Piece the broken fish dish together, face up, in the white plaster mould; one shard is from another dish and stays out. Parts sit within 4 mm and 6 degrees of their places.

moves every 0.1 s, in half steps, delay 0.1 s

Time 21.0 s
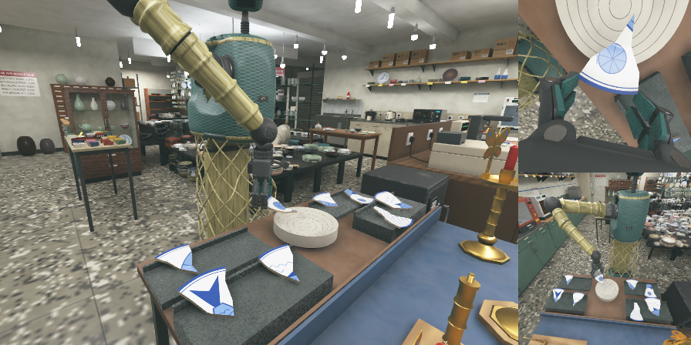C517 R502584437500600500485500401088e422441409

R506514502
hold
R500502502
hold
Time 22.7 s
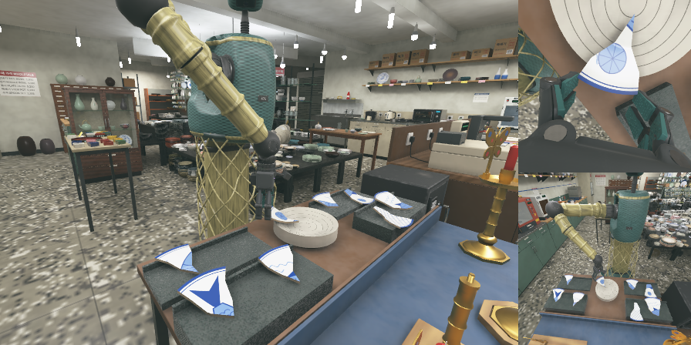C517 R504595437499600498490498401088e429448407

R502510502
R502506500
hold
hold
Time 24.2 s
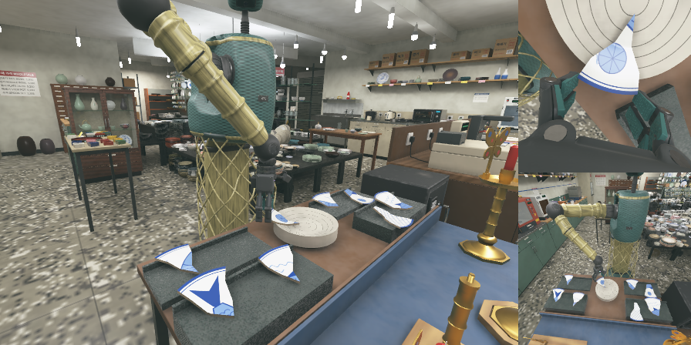C517 R504596437500600498490498401088e430449407

hold
hold
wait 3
R500494502
R500486502500500502500
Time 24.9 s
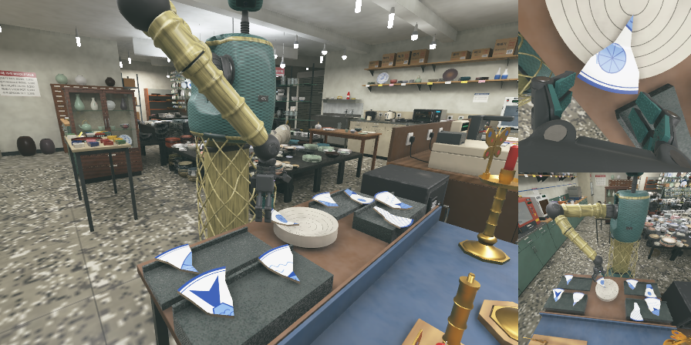C517 R504596437500600498490498401097e430449407

R500474502
R502464504
R508462508
R520466516500498500500
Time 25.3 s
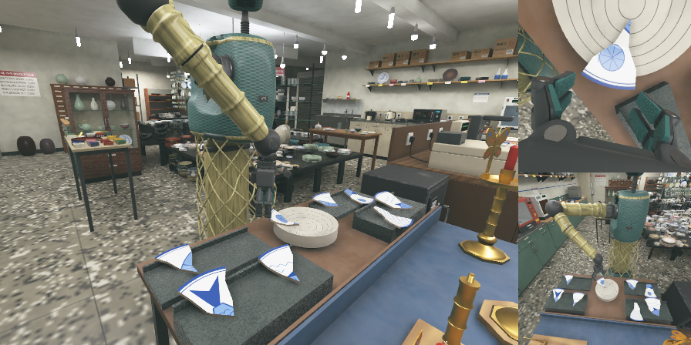C517 R504591438499600498490497401097e429445408

R536472530500494500500
R552476540500488500500
R564484549500480500500
R575488559500474500503e594496505
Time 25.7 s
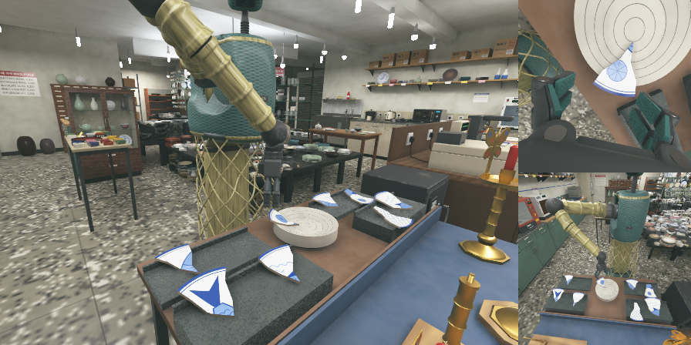C517 R511585443499600498495497400097e436440408

R585494567500470500500e608502509
R593498571498466500506e620504515
R599504575498464498500
R601506577500462498506
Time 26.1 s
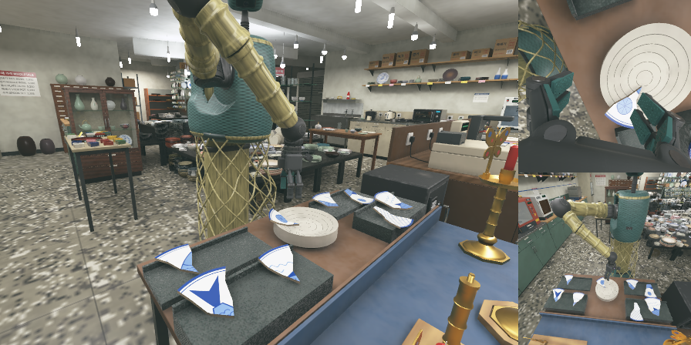C517 R533583460500600496521496402104e467441412

R597512577500464500500
R597516573498464498503
R589518569498466498500
R581520561500470498500
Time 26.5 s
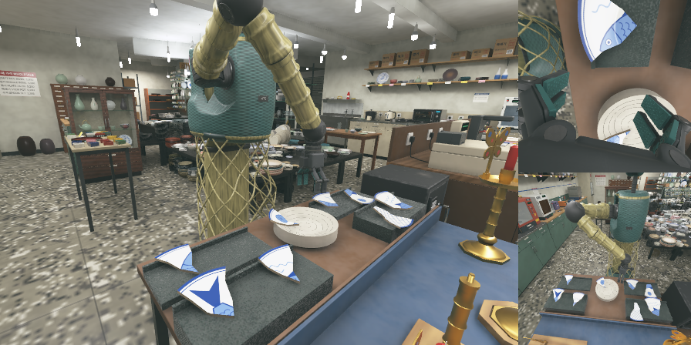C517 R552586474501600496545496411112e488443418

R568524551500478498500
R556526544500484498500e558534528
R542526532500490498500
R530528522500494500500
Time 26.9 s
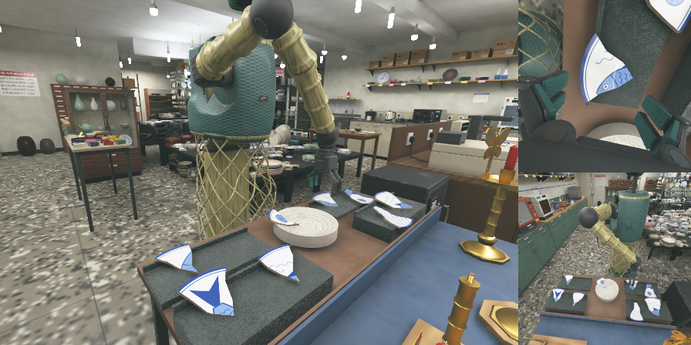C517 R569592487502600495561495421112e508450428

R518522512
R508516504
hold
hold
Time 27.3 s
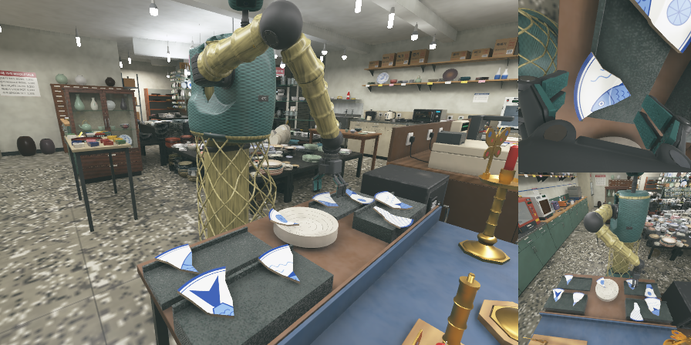C517 R572596489502600495562495422112e512453429

hold
R500500502
hold
hold
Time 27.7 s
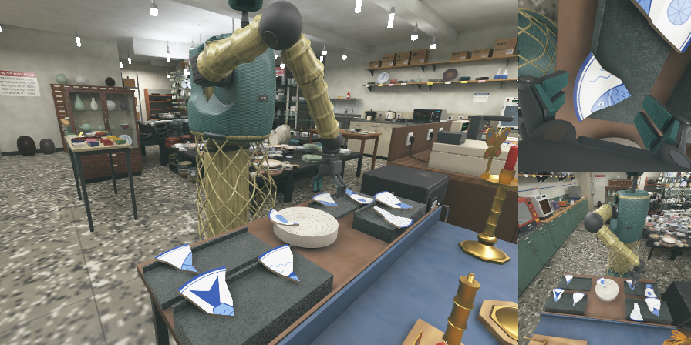C517 R572596489502600495562495422112e512454429

hold
hold
R500510500
R500522498498500498500
R500534496
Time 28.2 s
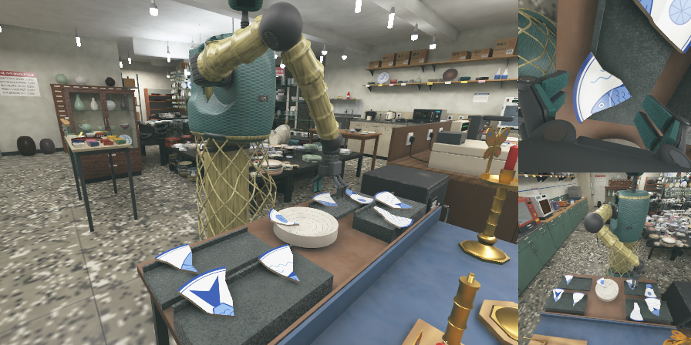C517 R572598489502600495562495422112e512454429

R500538496498498500500
R500530498
R502518500
R502514500
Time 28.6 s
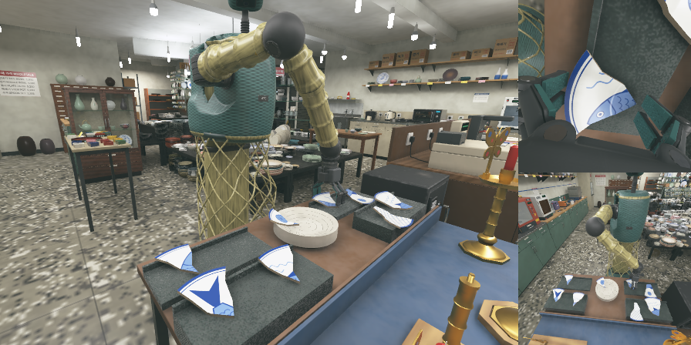C517 R572605489503600494563494423112e514459430

R500512500
hold
R500502500
R500500500500500500475
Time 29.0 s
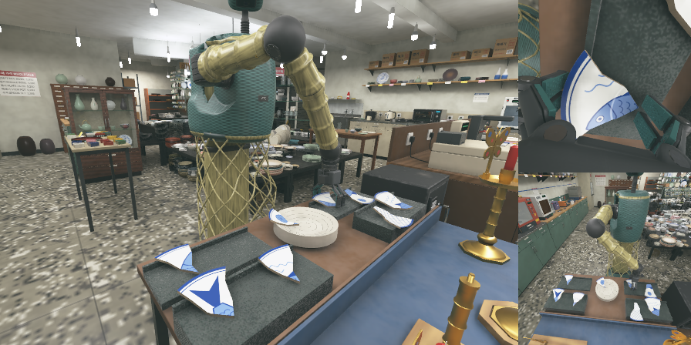C517 R572607489503600494563494423112e514461430

hold
hold
hold
hold
hold
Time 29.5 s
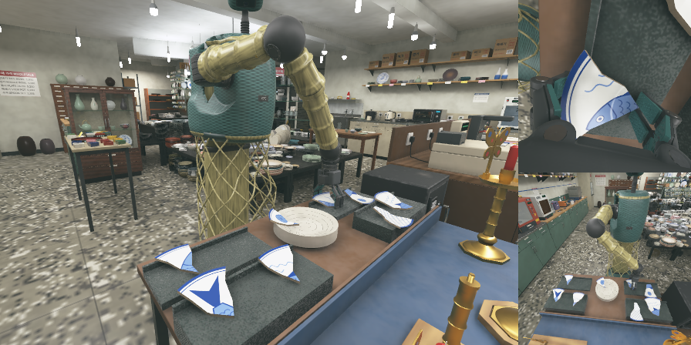C517 R572607489503600494563494423098e514461430

R500492500
R500482500
R500468498500502500500
R498456494500506500500
R494454482500518500500
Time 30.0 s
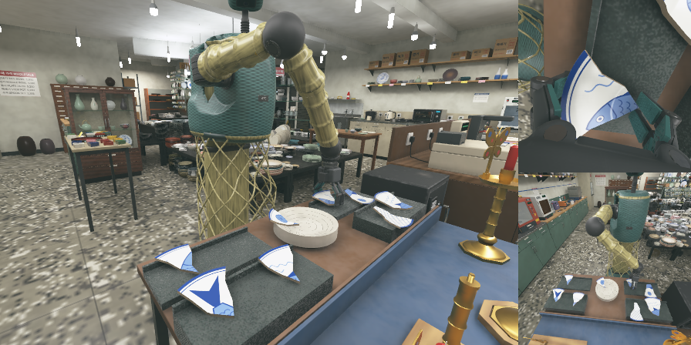C517 R572603488503600494562494422098e513458430

R490458468502532500500
R486466456502548500500
R484472450502560500500
R484478450504566500500
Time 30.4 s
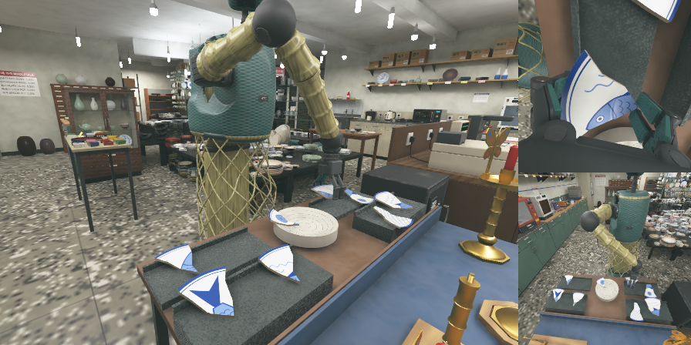C517 R570594482502600494542494409098e506452426

R484482448504568500500
R484486446502568500500
R484488446502566500500e452504476
R484490446502566500500e450506476
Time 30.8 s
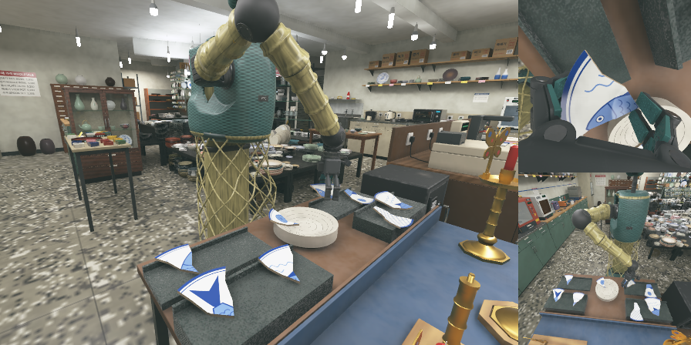C517 R566590470499600496491496400098e494451419

R484492444502566500500e448504476
R484494446502566498500
R484496446502566498500
R484500446500566498500
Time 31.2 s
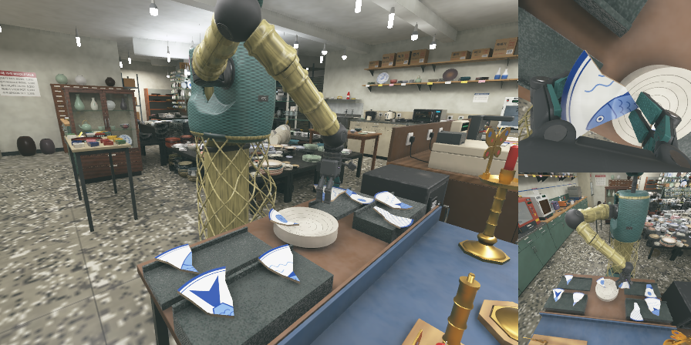C517 R563588458499600499443498418098e483452414

R484502444500566498500
R484508448500560498500
R484512452500552498500
R488518458500540498500
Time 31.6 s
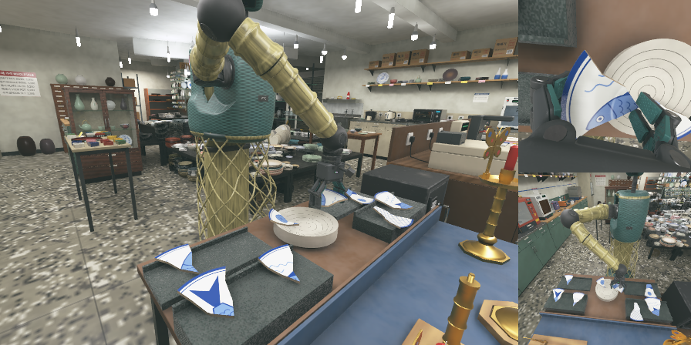C517 R559589446500600500411500455098e474453411

R492522466500526500500
R494522480500514500500
R498516492
R500508500
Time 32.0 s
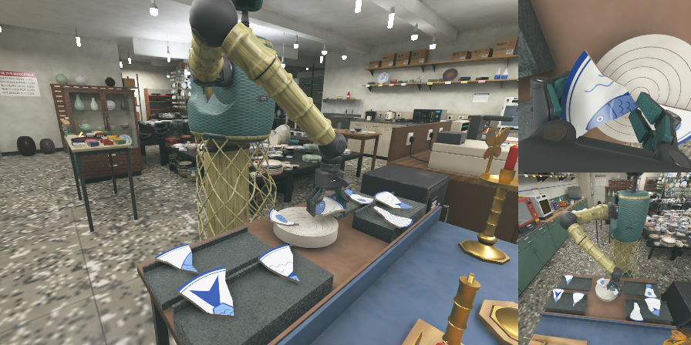C517 R557594438500600500403500476098e470457410

hold
hold
hold
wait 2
R500508500
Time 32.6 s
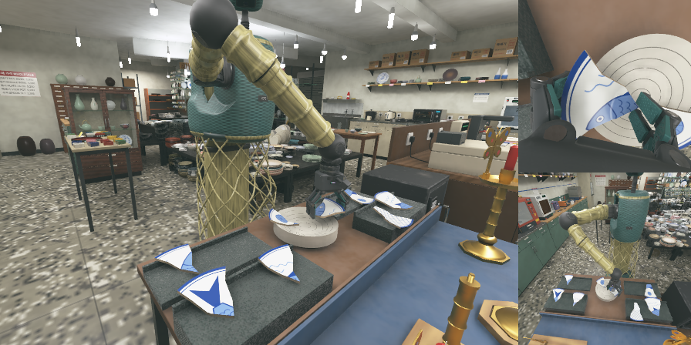C517 R556595438500600500403500476098e470457410

R502518500502500502500
R502524500
R502526500
R502522502
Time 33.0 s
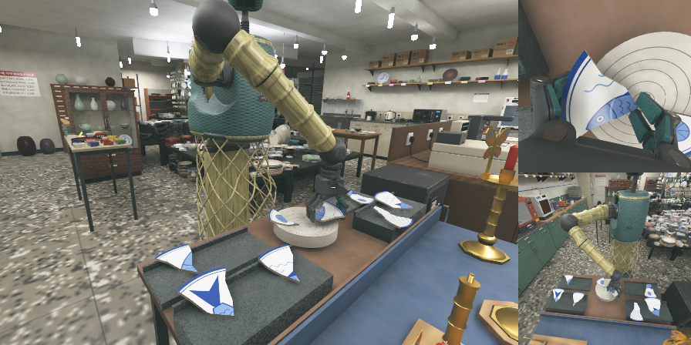C517 R557599438499600501403499476098e471460410

R500516502
R500512500
R500510500
hold
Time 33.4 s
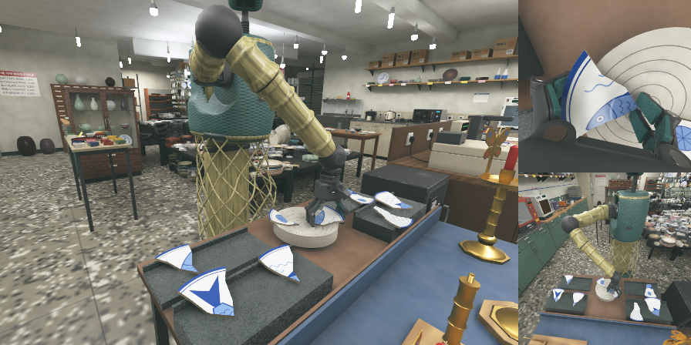C517 R557603438499600501403499476098e473463410

hold
hold
R500500500502500500510
R502500500502500500509
hold
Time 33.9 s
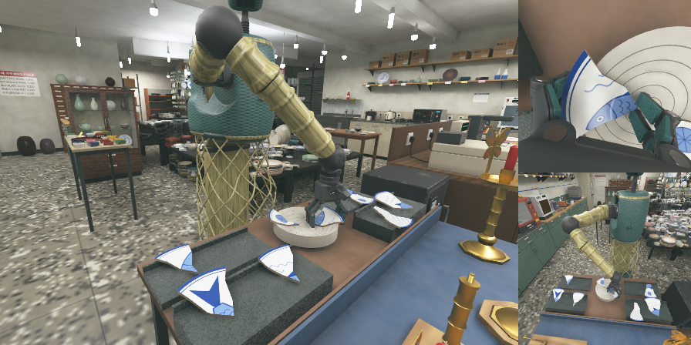C517 R557604438499600501403500476098e473463410

R500500502
hold
hold
hold
R500492500
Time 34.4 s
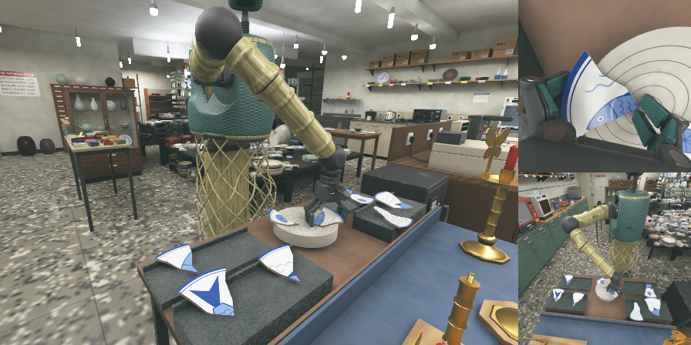C517 R557604438499600502403500476107e473464410

R500482502
R502468502
R504456502
R514450510500498502500
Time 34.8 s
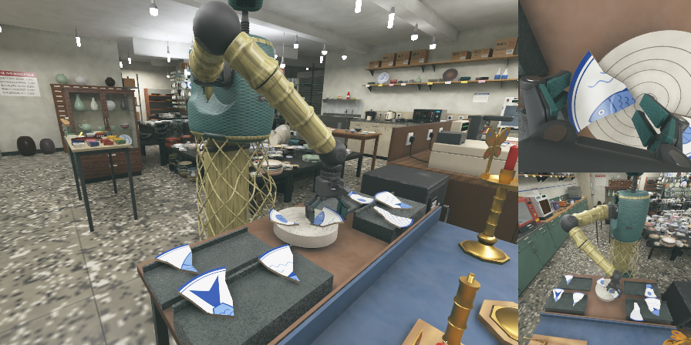C517 R557597438500600501403500476107e471459410

R526448524500496502500
R546450540502492504500
R562454551504488506500
R581460565506484506500e570498525
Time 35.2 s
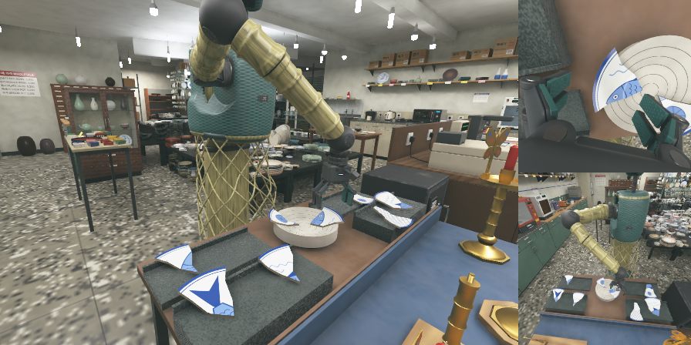C517 R565588444497600502404498472107e476454412

R593468575508480508500e586508533
R599478581508478508500e598520541
R603486585508476506504e596526545
R601500587510476506500
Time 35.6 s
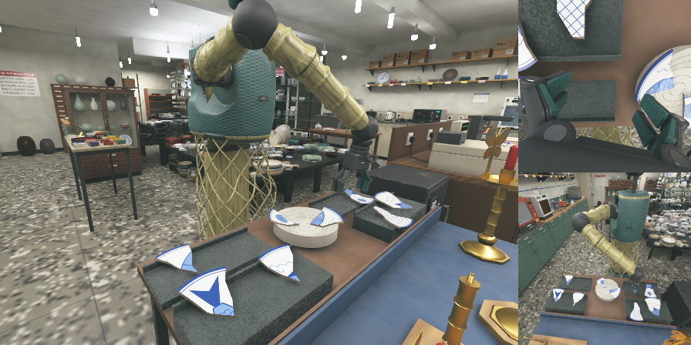C517 R585581461491599507410495457107e494456419

R599508585510478506505
R595518581510480506500
R587526575508480504500
R573532565508484502500
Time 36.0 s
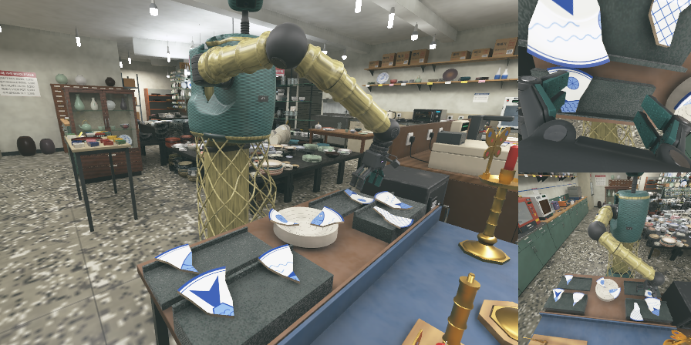C517 R607584479484598513419494442112e516465432

R556538554506488502500
R540540538
R526538526500498500500
R512530514500498498500
